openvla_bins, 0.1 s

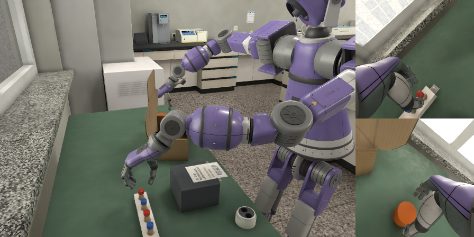R -88 -51 1388, 1 92 39, -95 13 -28, 75, tips 15 2 124, 21 92 126, 4 91 125, -12 92 122. L -110 189 776, 1 92 39, 100 0 -3, 35, tips 15 -22 124, 21 -72 125, 4 -71 125, -12 -72 122. Base. Camera 1455, -1 -92 -39

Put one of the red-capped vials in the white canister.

128 133 130 128 128 128 187 128 129 128 128 129 128 128 128 128 128 128 128 128 134 130 128 128 128 75 128 122 127 128 131 127 128 129 128 128 128 128 128 128 128
